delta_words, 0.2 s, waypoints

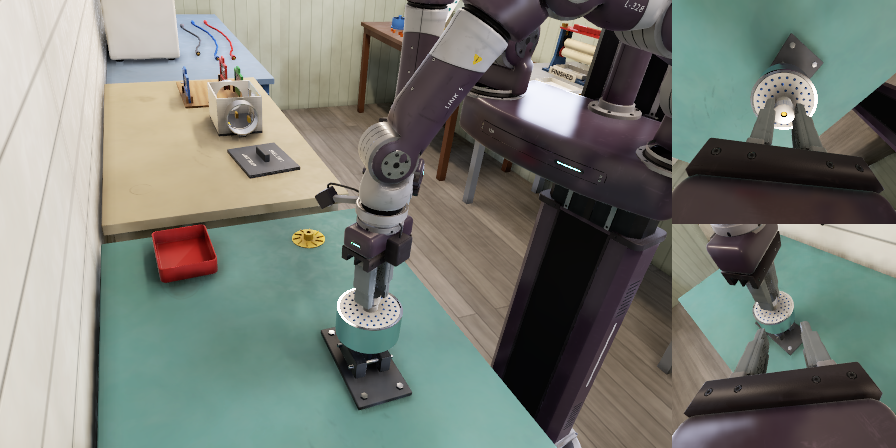R 94 424 700, -27 57 -77, -95 -1 32, 46. L 81 473 580, 1 100 0, 69 0 73, 27. Base. Camera 620, 3 52 85, 100 -6 0

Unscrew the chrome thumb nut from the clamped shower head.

R right 0 L right 0 ccw 25 close 27
